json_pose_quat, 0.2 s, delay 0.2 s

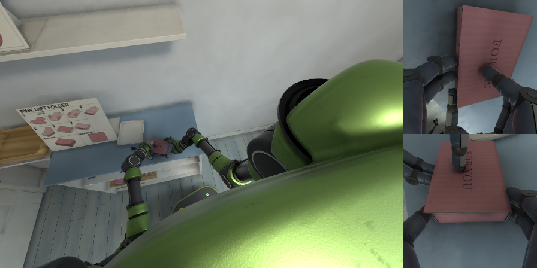R 511 0 21, 57 63 -53, 76 -65 3, 86, tips 0 -51 145, 12 52 146, -12 52 147. L 521 65 39, 26 -24 -94, 69 -63 35, 30, tips 0 24 145, 12 -24 147, -12 -24 147. Base. Camera 86 -32 893, 40 -23 -89, -51 -86 0
{"right": {"position": [0.511, 0.000, 0.021], "rotation": [0.190, -0.790, -0.372, -0.448], "gripper": 0.086, "thumb": [0.000, -0.051, 0.145], "index": [0.012, 0.052, 0.146], "middle": [-0.012, 0.052, 0.147]}, "left": {"position": [0.521, 0.065, 0.039], "rotation": [0.164, 0.901, 0.396, 0.072], "gripper": 0.030, "thumb": [0.000, 0.024, 0.145], "index": [0.012, -0.024, 0.147], "middle": [-0.012, -0.024, 0.147]}, "base": [0.000, 0.000, 0.000]}

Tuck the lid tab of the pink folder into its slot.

{"right": {"position": [0.511, 0.000, 0.020], "rotation": [0.192, -0.790, -0.373, -0.447], "gripper": 0.071, "thumb": [0.000, -0.031, 0.144], "index": [0.012, 0.039, 0.146], "middle": [-0.012, 0.032, 0.146]}, "left": {"position": [0.523, 0.064, 0.031], "rotation": [0.160, 0.901, 0.396, 0.069], "gripper": 0.015, "thumb": [0.000, 0.023, 0.145], "index": [0.012, -0.019, 0.146], "middle": [-0.012, -0.018, 0.145]}}
